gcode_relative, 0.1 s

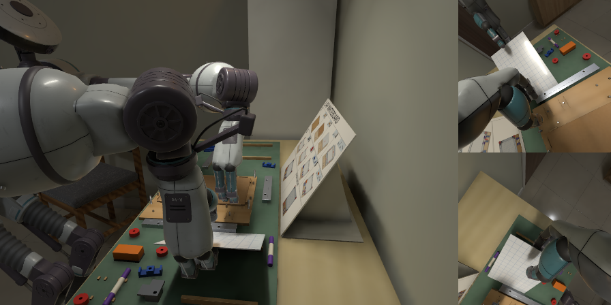R 816 -438 934, 0 74 -67, 0 -67 -74, 40, tips 21 28 154, 30 88 154, 6 88 155. L 810 -180 893, 1 26 -96, -1 96 26, 40, tips 21 -28 153, 30 -88 154, 5 -88 154. Base. Camera 933 -871 1242, -16 93 -34, 99 16 -4

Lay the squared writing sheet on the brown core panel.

T1 G91 G1 X-0.2 Y4.5 Z8.3 A0.0 B0.0 C0.0 S40.5
T2 G91 G1 X-0.1 Y2.7 Z1.4 A0.0 B0.0 C0.0 S40.6
